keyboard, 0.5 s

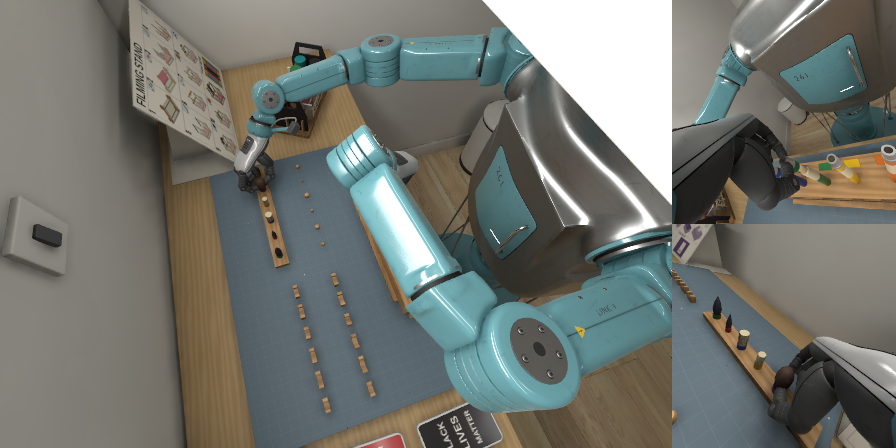R -189 686 451, 17 95 -26, -76 -4 -64, 5, tips 18 32 106, 18 60 108, 6 45 63. L 114 531 332, 0 100 0, -67 0 -74, 2, tips 18 -34 106, 18 -58 108, 6 -44 65. Base. Camera 717, 0 89 45, 100 0 0

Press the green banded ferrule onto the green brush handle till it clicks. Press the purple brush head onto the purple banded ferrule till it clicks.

R> x5 L> d1 f18 s1 x2
